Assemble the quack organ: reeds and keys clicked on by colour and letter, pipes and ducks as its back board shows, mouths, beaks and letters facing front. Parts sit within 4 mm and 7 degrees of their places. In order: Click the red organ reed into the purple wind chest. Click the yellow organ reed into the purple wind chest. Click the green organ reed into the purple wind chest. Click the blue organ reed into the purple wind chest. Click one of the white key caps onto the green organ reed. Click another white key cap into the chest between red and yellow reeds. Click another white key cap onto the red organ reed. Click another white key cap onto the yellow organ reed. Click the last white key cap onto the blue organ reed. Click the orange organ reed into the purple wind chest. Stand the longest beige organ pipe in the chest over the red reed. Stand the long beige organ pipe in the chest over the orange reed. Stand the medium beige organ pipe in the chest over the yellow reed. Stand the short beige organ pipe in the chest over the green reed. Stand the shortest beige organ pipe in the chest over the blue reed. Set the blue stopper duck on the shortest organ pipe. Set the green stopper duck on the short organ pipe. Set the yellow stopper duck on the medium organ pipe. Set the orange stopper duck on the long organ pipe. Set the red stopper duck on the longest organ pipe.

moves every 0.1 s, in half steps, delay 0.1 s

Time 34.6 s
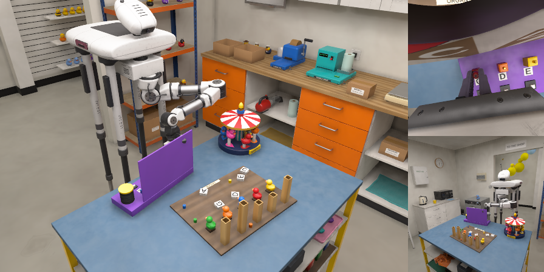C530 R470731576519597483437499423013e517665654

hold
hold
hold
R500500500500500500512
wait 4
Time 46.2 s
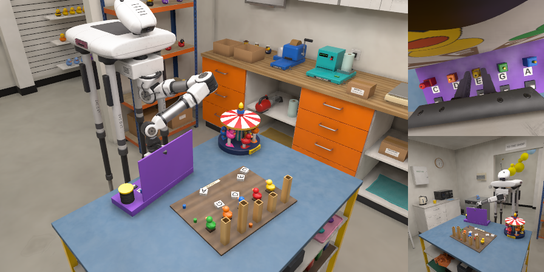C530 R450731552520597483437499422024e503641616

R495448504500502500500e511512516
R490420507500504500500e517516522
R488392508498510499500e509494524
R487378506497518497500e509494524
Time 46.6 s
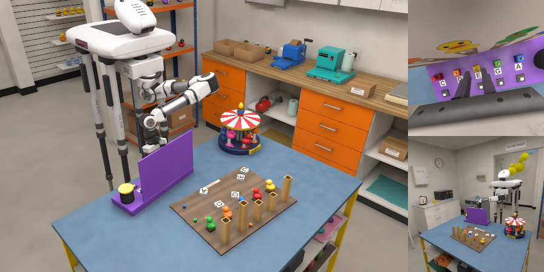C530 R449718553520596482435499424024e505643619

R494370500494526493500e505486524
R502372491493532492500e502476527
R516376477491538490500e501468533
R531386464489542493504e504480534
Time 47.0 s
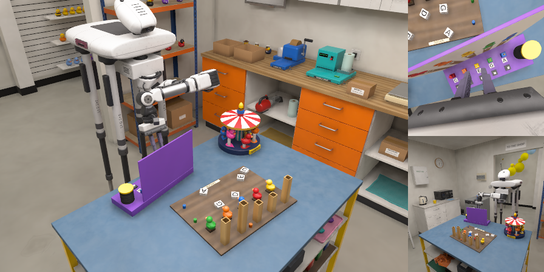C530 R449692553520594474422499438024e506640625

R555412446488544493500
R576446432488544493500
R589490421488542493500e525550522
R591524419486542496500e527566519
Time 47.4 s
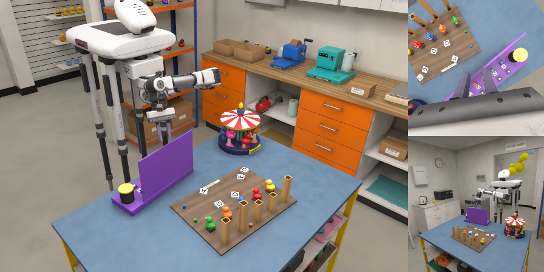C530 R461676541514591460406499465028e509640631

R588550422484544496500e525580515
R580566424484544496500e522590510
R571580429485544498500e516594506
R563590429485544500500e508590500
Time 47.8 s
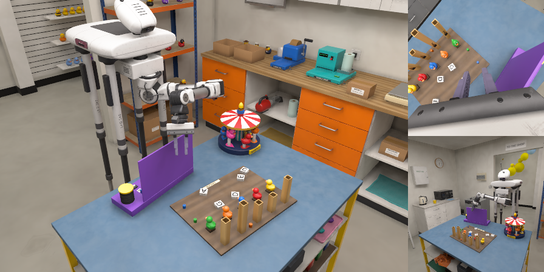C530 R478687525501586449400499495028e514656634

R555596432485544500500
R545600433485542500500
R535602433488536501500e488584472
R526610434490528503500e480574460
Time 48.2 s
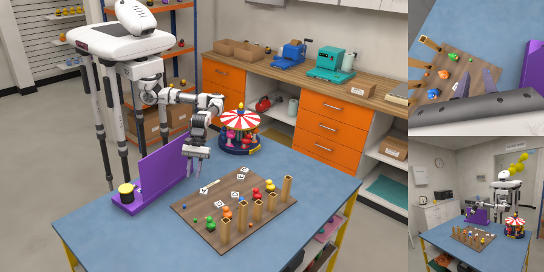C530 R489706511484580443403499526028e514675632

R518612434492520502500e474566455
R509614437494512500500e471562450
R501590448496506499500e472546456
R495566462e477532465
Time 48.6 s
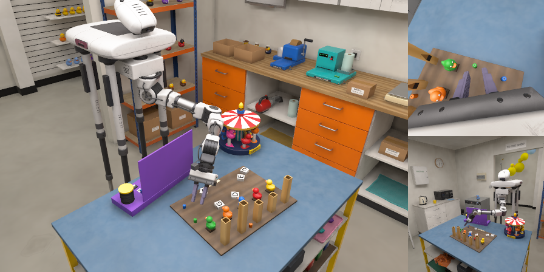C530 R492728498475577441408499538028e509689623

R495538476e487512479
R497520488e494504487
Re499500496
hold
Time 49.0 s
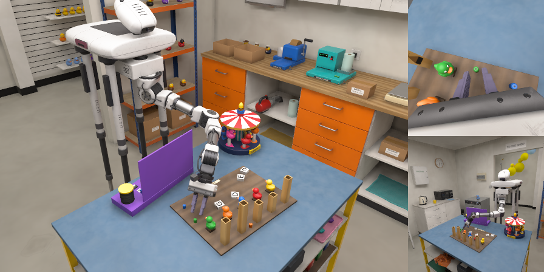C530 R491735494475577441408500538028e506693618

hold
R497514490
R495526483
R492528481502500499500
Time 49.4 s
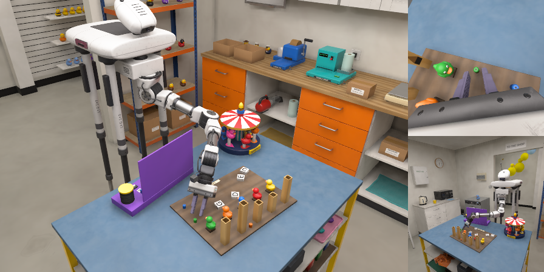C530 R491737492475577441408500538028e506693617

R494520485502500499472
R495512491
hold
hold
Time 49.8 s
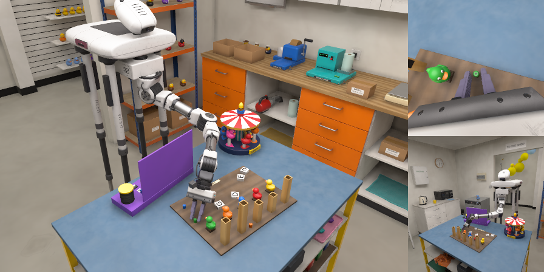C530 R490741490476578442408499538016e503695614

hold
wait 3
R496490501
R493474504
R486436510
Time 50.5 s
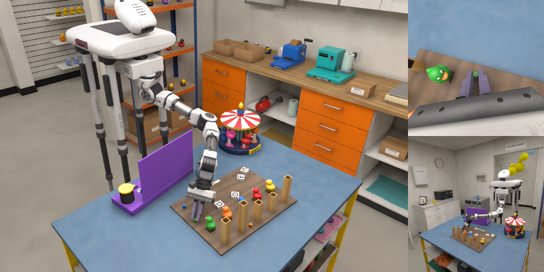C530 R490740490476578442408499538012e503695614

R478400519e521450515
R470378526500498500500e524436518
R465374531500496500500e521438523
R460376533500492500500e518434518
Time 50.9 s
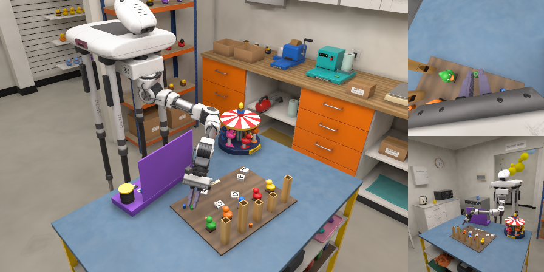C530 R486722493476578441407500537012e507686617

R458378535500488500500e514432521
R452382541501482502500e511430517
R448382544501478502500e508424519
R442392551500474500500e506426519
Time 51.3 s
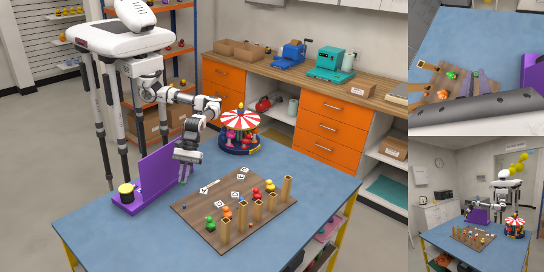C530 R477696501481577439404500529012e510672621

R439396555500472500500e498420513
R433402563500472500500e494416514
R425422572501472502500e489424514
R419444578501472502500e489432514
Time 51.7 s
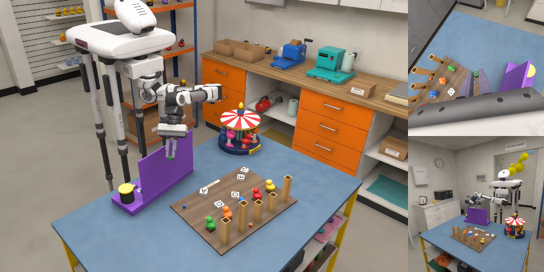C530 R465675513494578437401500510012e511656625

R417476585501472502500e488444510
R422522581500472500500e491462505
R436566571502474499500e493480496
R454604555502474501500e493500483
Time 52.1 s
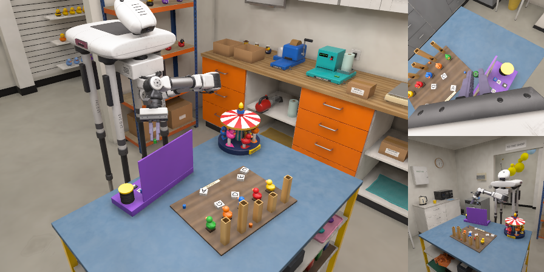C530 R448669530506577437401500490012e508643627

R472622540501474502500e494516473
R485632525501476502500e496532464
R492636515500480500500e496544459
R498636507500486500500e494556460
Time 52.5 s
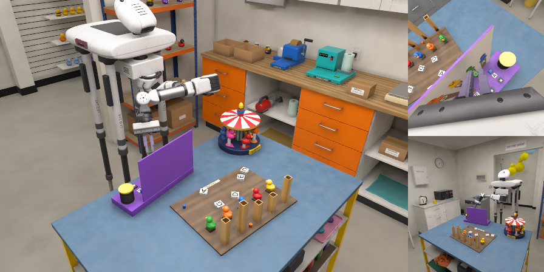C530 R441693539517578439404499472012e507646622

R501632502500490500500e496562464
R501610502e496556474
R501582502e497544484
R501548502
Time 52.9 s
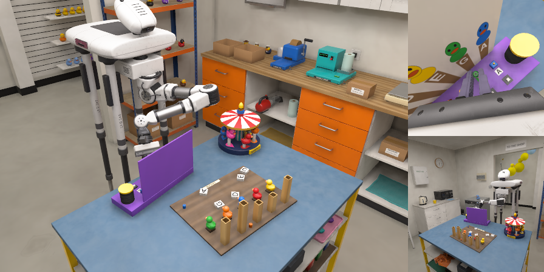C530 R441720540522578441407499464012e506658615

R500524500
hold
hold
hold
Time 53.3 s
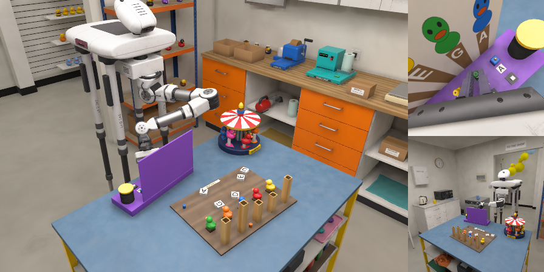C530 R441726540522578441407499464012e507662614

hold
R502508499
R502516499502500499500
R500520500
R500520500
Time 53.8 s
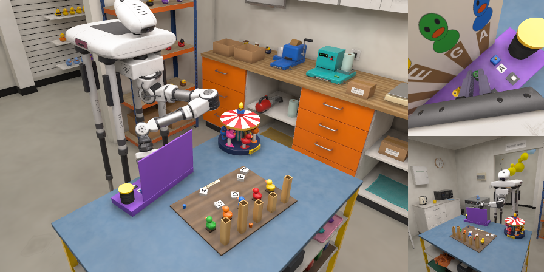C530 R441728540522578441407499464012e507663614

R500524500
R500532500e501514498
R500534500e501512498
Re499508496
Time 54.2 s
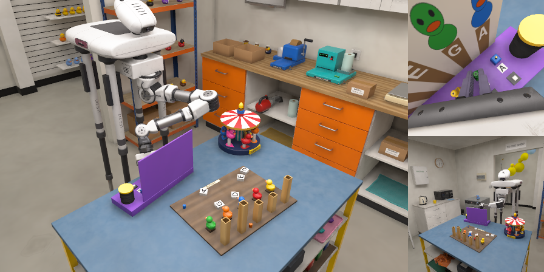C530 R441729540523576440407499464013e506664613

R502516499
R500500500
R500498500
hold
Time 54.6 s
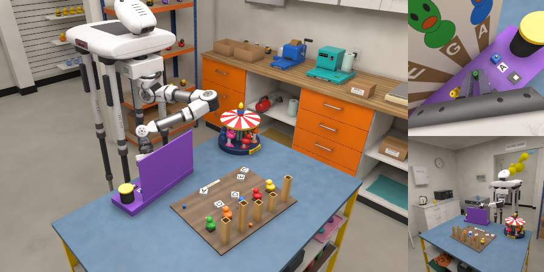C530 R441730540522578441407499464013e506664613

hold
R500496500500500500511
hold
hold
hold
